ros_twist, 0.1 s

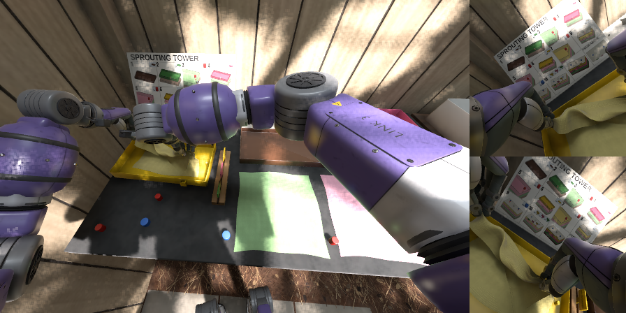R 555 78 77, 0 0 -100, 95 -31 0, 2, tips 15 30 124, 21 45 124, 5 48 125, -12 47 122. L 628 242 107, 7 -1 -100, -95 31 -7, 0, tips 13 -41 125, 21 -53 126, 4 -48 124, -13 -48 121. Base. Camera 169 -16 481, 61 -13 -78, -21 -98 0

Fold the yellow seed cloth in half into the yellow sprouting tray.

right_twist: {linear: {x: -0.016, y: 0.008, z: 0.013}, angular: {x: 0.00, y: 0.00, z: 0.00}}
right_gripper: {position: 0.000}
right_thumb: {thumb_x: 0.000, thumb_y: 0.000, thumb_z: 0.000}
right_index: {index_x: 0.000, index_y: 0.000, index_z: 0.000}
right_middle: {middle_x: 0.000, middle_y: 0.000, middle_z: 0.000}
right_ring: {ring_x: 0.000, ring_y: 0.000, ring_z: 0.000}
left_twist: {linear: {x: -0.030, y: 0.010, z: -0.026}, angular: {x: 0.01, y: 0.05, z: 0.00}}
left_gripper: {position: 0.000}
left_thumb: {thumb_x: 0.000, thumb_y: 0.000, thumb_z: 0.000}
left_index: {index_x: 0.000, index_y: 0.000, index_z: 0.000}
left_middle: {middle_x: 0.000, middle_y: 0.000, middle_z: 0.000}
left_ring: {ring_x: 0.000, ring_y: 0.000, ring_z: 0.000}
cmd_vel: {linear: {x: 0.000, y: 0.000}, angular: {z: 0.00}}
